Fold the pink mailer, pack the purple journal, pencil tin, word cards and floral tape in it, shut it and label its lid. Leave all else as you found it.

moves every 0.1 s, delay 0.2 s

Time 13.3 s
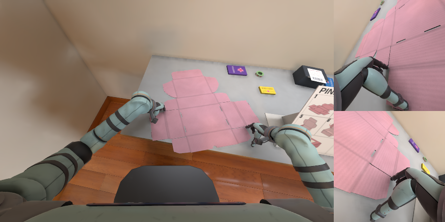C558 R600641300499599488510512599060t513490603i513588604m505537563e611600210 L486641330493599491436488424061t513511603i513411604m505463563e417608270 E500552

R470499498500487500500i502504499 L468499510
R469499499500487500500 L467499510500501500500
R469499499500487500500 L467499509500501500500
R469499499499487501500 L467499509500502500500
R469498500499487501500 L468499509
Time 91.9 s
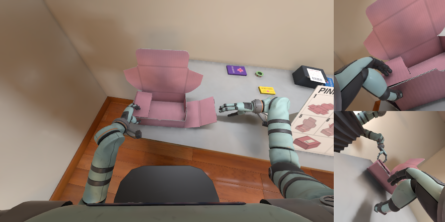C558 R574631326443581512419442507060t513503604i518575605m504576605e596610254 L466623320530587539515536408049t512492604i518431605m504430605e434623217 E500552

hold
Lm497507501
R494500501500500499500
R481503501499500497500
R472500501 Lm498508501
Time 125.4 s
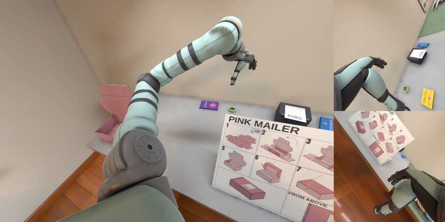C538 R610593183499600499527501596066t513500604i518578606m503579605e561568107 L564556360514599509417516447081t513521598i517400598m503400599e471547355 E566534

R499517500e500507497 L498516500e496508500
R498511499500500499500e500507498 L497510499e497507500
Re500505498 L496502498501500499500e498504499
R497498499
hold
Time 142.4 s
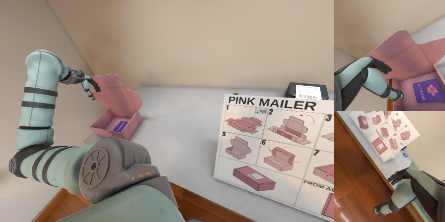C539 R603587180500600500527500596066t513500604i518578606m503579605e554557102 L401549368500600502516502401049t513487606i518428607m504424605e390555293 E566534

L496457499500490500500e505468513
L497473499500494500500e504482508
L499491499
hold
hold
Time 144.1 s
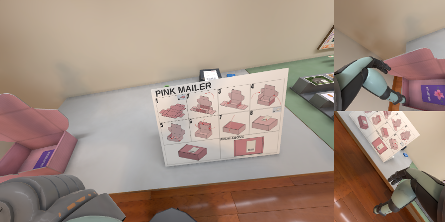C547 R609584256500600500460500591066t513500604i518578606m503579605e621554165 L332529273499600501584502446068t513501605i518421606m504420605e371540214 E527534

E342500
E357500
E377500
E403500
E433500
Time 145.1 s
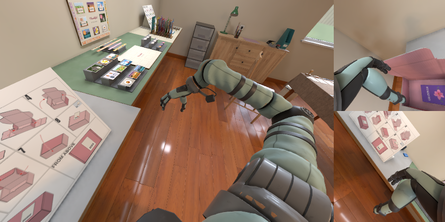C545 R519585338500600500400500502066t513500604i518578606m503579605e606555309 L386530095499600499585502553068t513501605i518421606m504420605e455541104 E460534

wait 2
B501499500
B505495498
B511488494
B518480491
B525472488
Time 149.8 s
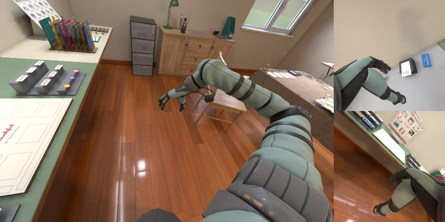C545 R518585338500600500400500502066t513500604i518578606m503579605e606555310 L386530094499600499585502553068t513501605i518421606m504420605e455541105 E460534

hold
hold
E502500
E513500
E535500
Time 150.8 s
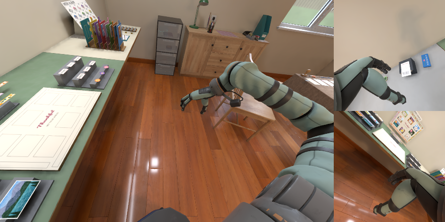C547 R549584328500600500405500530066t513500604i518578606m503579605e625554276 L353529132498600499596502527068t513501605i518421606m504420605e423540121 E477534

E664500
E669500
E666500
E657500
E642500
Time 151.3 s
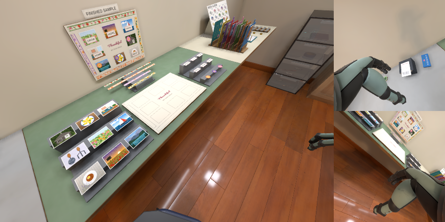C547 R609584258500600500458500591066t513500604i518578606m503579605e621554166 L332529271498600501585502447068t513501605i518421606m504420605e371540213 E526534

E622500
E597500
E569500
hold
hold
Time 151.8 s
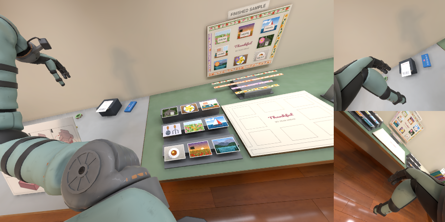C539 R603587180500600500527500596066t513500604i518578606m503579605e553557102 L400532369499600502530502405068t513501605i518421606m504420605e392543299 E566534

hold
hold
hold
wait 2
L512496514500493500500e507491512
L524495529501485500500e516485527
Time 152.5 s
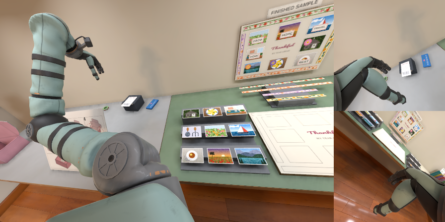C538 R598587170500600500536500593066t513500604i518578606m503579605e541557097 L414532378499600502521502402068t513501605i518421606m504420605e400543309 E571534

L530496536501483500500e522486534
L530498536500483500500e526487535
L529501534500482500500e528489533
L527504534501482500500e530492532
L526510533501483500500e533499533
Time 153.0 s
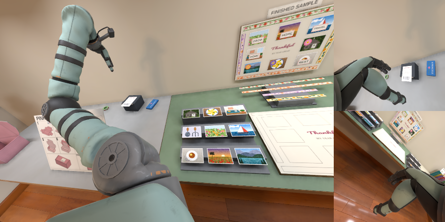C538 R598587170500600500536500593066t513500604i518578606m503579605e541557097 L428531394499600501547501412069t513501605i518421606m504420605e412535326 E571534

L525516533501483500500e535507532
L522522532501484500500e534511528
L520527529501485500500e529508521
L515533525501487500500e521506515
L510537521501489500500e516509512
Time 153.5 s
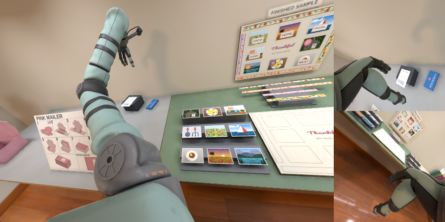C538 R597587170500600500536500593066t513500604i518578606m503579605e541557097 L442542414499600501574501433069t513501605i518421606m504420605e429537341 E571534

L506540518501490500500e512510509
L503542516501491500500
L501543514501493500500
L498544512500495499500
L496544510500495499500
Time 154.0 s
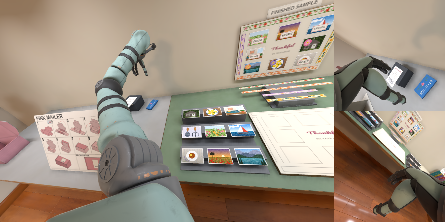C538 R598587170500600500536500593066t513500604i518578606m503579605e541557097 L447563423498600501585503447069t513501605i518421606m504420605e436542346 E571534

L495544509500496499500
L495544508501497499500
L494544507501497499500
L492544507500497500500
L493540506500497500500
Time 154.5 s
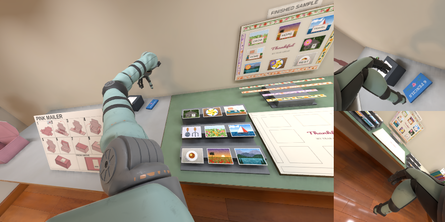C538 R598587170500600500536500593066t513500604i518578606m503579605e541557097 L444591430498600501589502454069t513501605i518421606m504420605e439547348 E571534

L496523503
L498506500
hold
hold
hold
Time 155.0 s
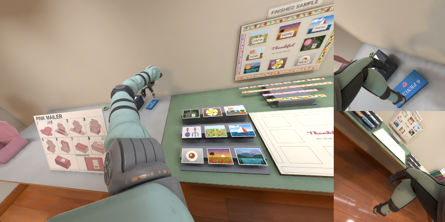C538 R598587170500600500536500593066t513500604i518578606m503579605e541557097 L442603432498600501590502457069t513501605i518421606m504420605e442551349 E571534

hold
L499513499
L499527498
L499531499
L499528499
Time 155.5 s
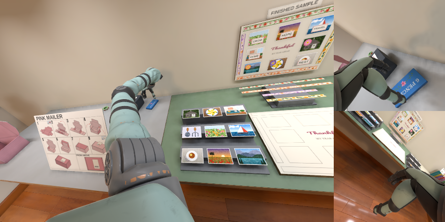C538 R598587170500600500536500593066t513500604i518578606m503579605e541557097 L442609431498600501590502457069t513501605i518421606m504420605e442554350 E571534

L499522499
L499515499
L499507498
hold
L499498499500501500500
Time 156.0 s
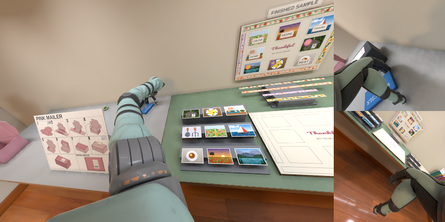C538 R598587170500600500536500593066t513500604i518578606m503579605e541557097 L442620431498600501590502457069t513501605i518421606m504420605e444561350 E571534

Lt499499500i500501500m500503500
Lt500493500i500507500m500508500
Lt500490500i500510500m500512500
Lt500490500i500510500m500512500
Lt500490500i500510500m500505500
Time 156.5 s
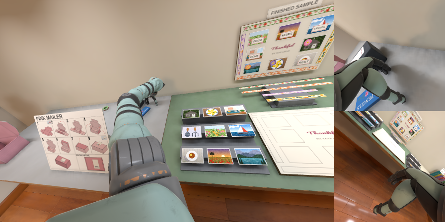C538 R598587170500600500536500593066t513500604i518578606m503579605e541557097 L442620431498600501590502456058t513497605i518427606m504427605e443561350 E571534

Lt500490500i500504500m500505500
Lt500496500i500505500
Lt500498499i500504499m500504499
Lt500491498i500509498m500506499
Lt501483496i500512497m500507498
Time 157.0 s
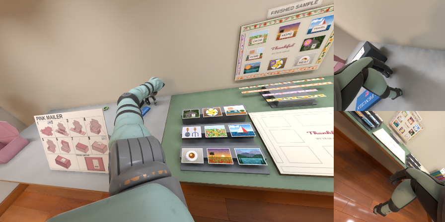C538 R598587170500600500536500593066t513500604i518578606m503579605e541557097 L442620431498600501590502456039t513488605i518436606m504436605e443561350 E571534

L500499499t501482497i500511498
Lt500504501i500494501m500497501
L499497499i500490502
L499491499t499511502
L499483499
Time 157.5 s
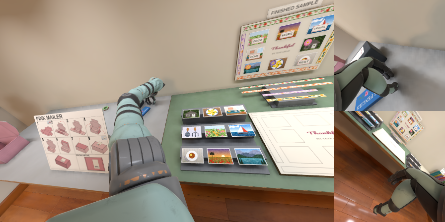C538 R598587170500600500536500593066t513500604i518578606m503579605e541557097 L442620431498600501590502456027t513480604i518441605m504439605e444561350 E571534

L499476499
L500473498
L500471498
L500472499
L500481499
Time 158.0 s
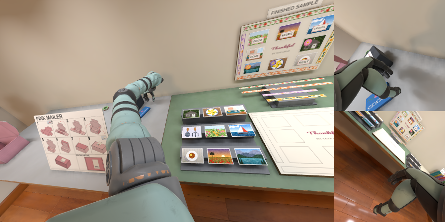C538 R598587170500600500536500593066t513500604i518578606m503579605e541557097 L442609431498600501590502456035t513484604i518437605m504437605e442554349 E571534

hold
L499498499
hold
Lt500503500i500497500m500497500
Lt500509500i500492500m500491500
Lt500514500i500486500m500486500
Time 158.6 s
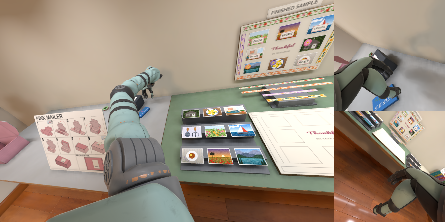C538 R598587170500600500536500593066t513500604i518578606m503579605e541557097 L442604431498600501590502456036t513485604i518436605m504437605e441551349 E571534

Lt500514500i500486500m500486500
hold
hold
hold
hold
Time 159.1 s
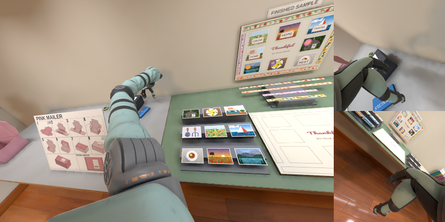C538 R598587170500600500536500593066t513500604i518578606m503579605e541557097 L442604431498600501590502456068t513501604i518420605m504420605e441551349 E571534

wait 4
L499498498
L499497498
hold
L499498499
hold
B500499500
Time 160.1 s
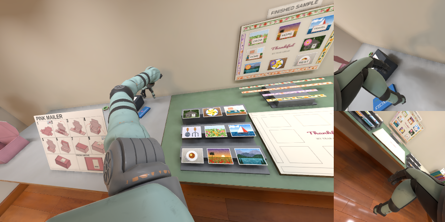C538 R598587170500600500536500593066t513500604i518578606m503579605e541557097 L442604431498600501590502456068t513501604i518420605m504420605e441551349 E571534

B503491500
B509477500
B515464500
B517457499
B517456499
B514463500
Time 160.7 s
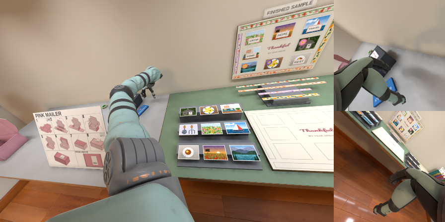C538 R598587169500600500536500593066t513500604i518578606m503579605e543558093 L443604430498600500590502456068t513501604i518420605m504420605e444551346 E572534

B509476500
hold
hold
hold
hold
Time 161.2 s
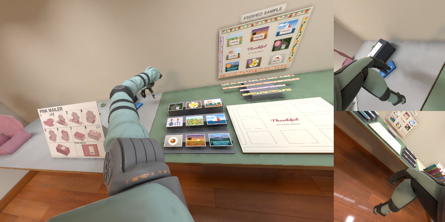C537 R597588170500600500536500593066t513500604i518578606m503579605e539557098 L441603432498600501590503456068t513501604i518420605m504420605e440552351 E571534

hold
hold
hold
hold
hold
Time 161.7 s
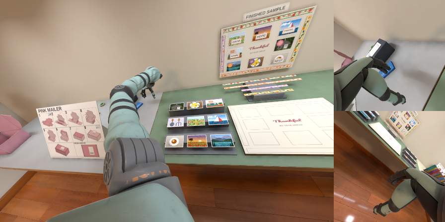C538 R597588170500600500536500593066t513500604i518578606m503579605e540557097 L442604431498600501590502456068t513501604i518420605m504420605e441551350 E571534

hold
L483499496500501500500t500498500i500501500
L467500494500503500500t500493501i500504501m500502500
L460501494500503500500t500498500i500502500
L459501494501503500500t500493501i500504501m500502500
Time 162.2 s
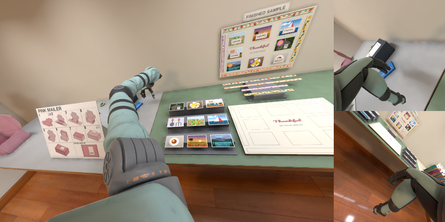C538 R597587170500600500536500593066t513500604i518578606m503579605e540557097 L435604430498600500589502454066t513499604i518421605m504421605e436552347 E571534

L460501495501503500500t500501500i500500499
L461501495500503500500t500502500
L461502494500503500500
L463502494i500499500
L477500496501501500500
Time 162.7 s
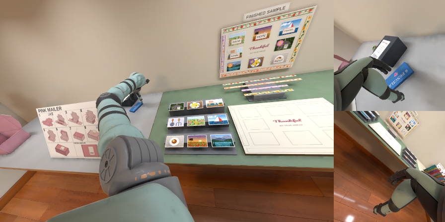C538 R598587170500600500536500593066t513500604i518578606m503579605e541557097 L416606428499600501586502450062t513497605i518423605m504422605e426554341 E571534

hold
L499498499500500501500
hold
L499501499
L498511499
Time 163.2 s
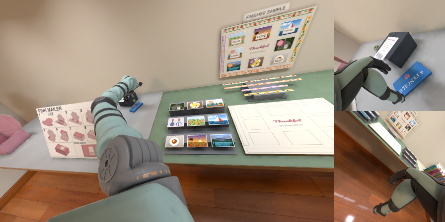C538 R598587170500600500536500593066t513500604i518578606m503579605e541557097 L408606427498600501585502448064t513499605i518423605m504422605e424554340 E571534

L497520500
L497523500
L498521500500501500500
L498516499
L498511499
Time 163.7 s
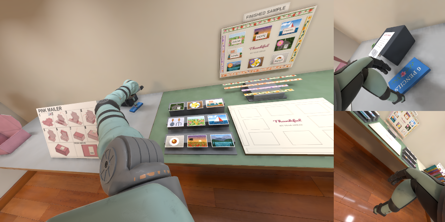C538 R598587170500600500536500593066t513500604i518578606m503579605e541557097 L407616427498600501585502448064t513499605i518423605m504422605e426560340 E571534

L499505499
hold
hold
Lt500499500i500504500m500503500
Lt500493500i500509500m500508500
Lt500490500i500513500m500512500
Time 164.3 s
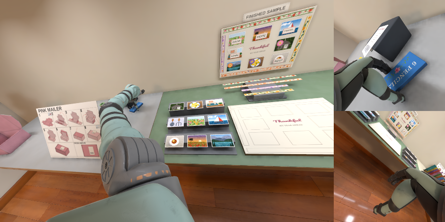C538 R598587170500600500536500593066t513500604i518578606m503579605e541557097 L407620427498600501585502448063t513499605i518423605m504423605e427562341 E571534

Lt500490500i500507500m500511500
Lt500491500i500505500m500505500
Lt500499500i500502500m500500499
Lt501490499i500507499m500503499
Lt501483498i500512499m500506499
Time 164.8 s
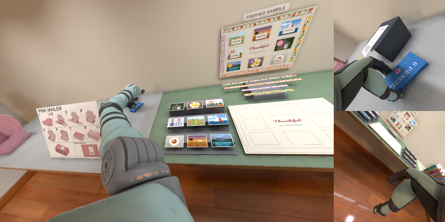C538 R598587170500600500536500593066t513500604i518578606m503579605e541557097 L407620427498600501585502448048t513492605i518433605m504432605e426562341 E571534

Lt501479497i499514498m500507499
Lt501479497i499515498m500508499
L499497499i499515497m500508498
L500491499
L501484498t501478496
L502477497
L503472496
L504470496
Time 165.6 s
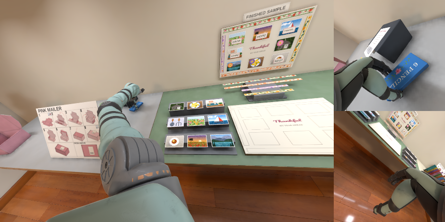C538 R598587170500600500536500593066t513500604i518578606m503579605e541557097 L407616427498600501585502448045t512492605i517435605m504434605e425559340 E571534

L504472497
L502482498
L501493499
L500498499
hold
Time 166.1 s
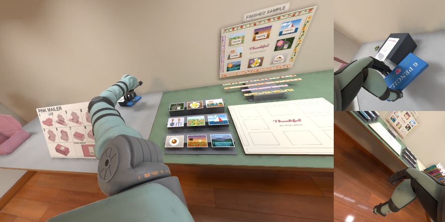C538 R598588170500600500536500593066t513500604i518578606m503579605e541557097 L409604426498600501585502448045t512492604i517435605m504434605e423553339 E571534

L500495498500501500500
L507480493500507499500e488497490
L513464487500513499500e479501482
L511456483500516500500e479508481
L507455481500517500500e482513481
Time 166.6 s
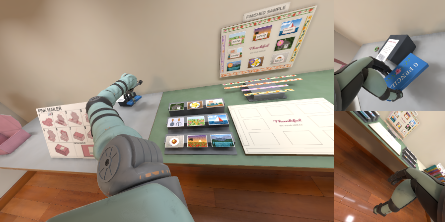C538 R598587170500600500536500593066t513500604i518578606m503579605e541557097 L412599424499600501581502441045t512492604i517435605m504434605e418552334 E571534

L502458480500518500500e486517484
L497460479500518500500e487512484
L492463478500518500500e488507485
L487464477500518500500e491509487
L483466476500517500500e492507488
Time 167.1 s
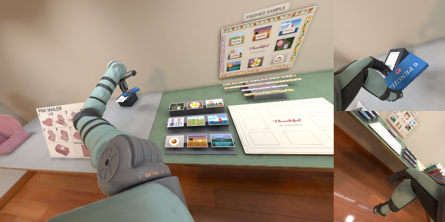C538 R598587170500600500536500593066t513500604i518578606m503579605e541557097 L414576414499600502558502418045t512492604i517435605m504434605e409558325 E571534

L480468475499517500500
L478468475499518500500
L476469474500518500500
L474470474500518500500e496497494
L473471474500518500500e499496499
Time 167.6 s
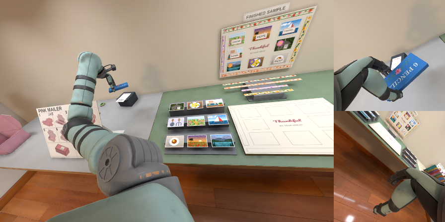C538 R598588170500600500536500593066t513500604i518578606m503579605e541557097 L404559401499600502527502404045t512492604i517435605m504434605e404558317 E571534

L474472475500517500500
L476472476499517500500
L477470475499517500500
L480472477500516500500
L488482486500510500500
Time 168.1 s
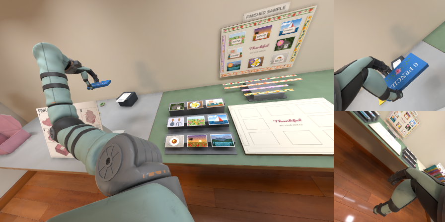C538 R598587170500600500536500593066t513500604i518578606m503579605e541557097 L390543387501600502494502400045t512492604i517435605m504434605e402549314 E571534

hold
L499499500
hold
hold
hold
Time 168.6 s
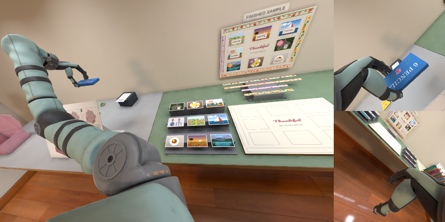C538 R598587170500600500536500593066t513500604i518578606m503579605e541557097 L386537383501600502482502402045t512492604i517435605m504434605e402544313 E571534

B498501501
B493505502
B485511505
B477517507
B470522510
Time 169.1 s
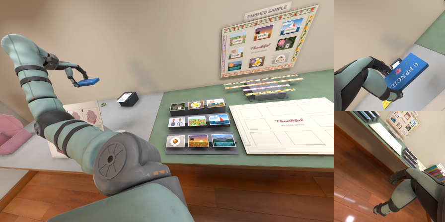C537 R597588170499600500536500593066t513500604i518578606m503579605e539557098 L386536383500600502482502402045t512492604i517435605m504434605e400544314 E571534

B464526512
B458530514
B453534515
B450537516
B447538517
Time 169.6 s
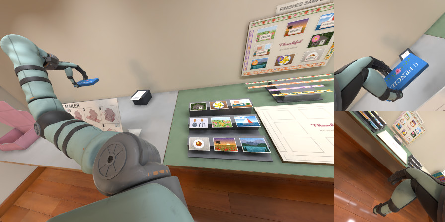C538 R597588170500600500536500593066t513500604i518578606m503579605e540557097 L386537382500600502482502402045t512492604i517435605m504434605e401544313 E571534

B445539518
B445539518
B446539518
B448537517
B452535516
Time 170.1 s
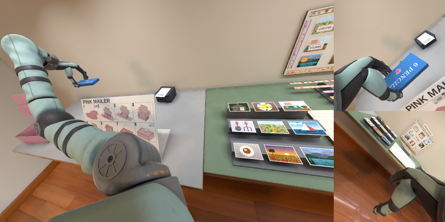C538 R598587170500600500536500593066t513500604i518578606m503579605e541557097 L386537383501600502482502402045t512492604i517435605m504434605e402544313 E571534

B456532515
B461528513
B467524511
B474519509
B481514506
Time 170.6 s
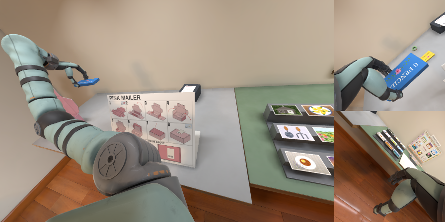C538 R598587170500600500536500593066t513500604i518578606m503579605e542557097 L386538382501600502482502402045t512492604i517435605m504434605e403544313 E572534

B489508504
B495504502
B496505502
B491511504
B483518507
